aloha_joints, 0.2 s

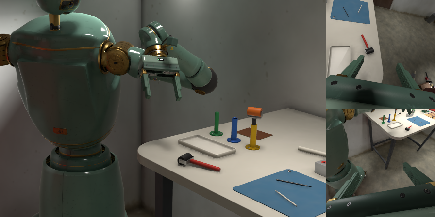R joints 92 29 -39 97 -101 114 -92, 508 -55 204, -28 76 -58, 84 49 23, 110. L joints 12 77 44 129 -163 125 17, 488 508 174, 62 36 -70, 60 -79 14, 82. Torso joints 127. Camera 1919 952 561, -92 -29 -27, -30 95 1
[0.210, 1.338, 0.764, 2.253, -2.843, 2.175, 0.295, 0.75, 1.610, 0.499, -0.675, 1.696, -1.759, 1.990, -1.600, 1.00, 0.127]

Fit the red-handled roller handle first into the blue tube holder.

[-0.027, 1.395, 0.832, 2.171, -2.869, 2.060, 0.480, 0.62, 1.611, 0.499, -0.675, 1.695, -1.759, 1.991, -1.600, 1.00, 0.127]
